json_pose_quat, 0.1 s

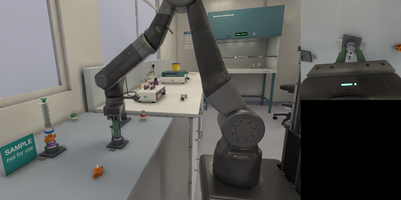R 500 -69 55, 0 0 -100, -21 98 0, 30. Camera 214 603 355, 20 -95 -23, -98 -20 -4
{"arm": {"position": [0.500, -0.069, 0.055], "rotation": [0.002, -0.104, 0.995, 0.000], "gripper": 0.030}}

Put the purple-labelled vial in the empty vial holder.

{"arm": {"position": [0.500, -0.069, 0.056], "rotation": [0.001, -0.104, 0.995, 0.000], "gripper": 0.054}}
